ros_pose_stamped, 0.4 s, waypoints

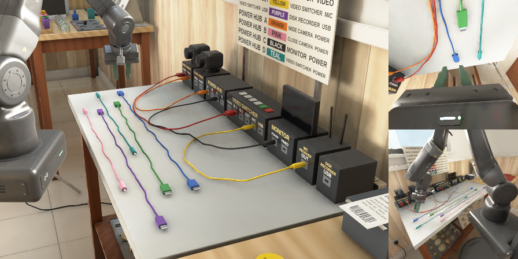R 280 470 79, -9 44 -89, -97 -22 -1, 28. Camera 549 -1052 534, -1 92 -40, 100 1 0
pose: {position: {x: 0.2802, y: 0.4699, z: 0.0790}, orientation: {x: -0.761, y: 0.605, z: 0.180, w: 0.149}}
gripper: {position: 0.0284}

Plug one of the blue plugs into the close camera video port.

pose: {position: {x: 0.2735, y: 0.4710, z: 0.0715}, orientation: {x: -0.810, y: 0.538, z: 0.195, w: 0.129}}
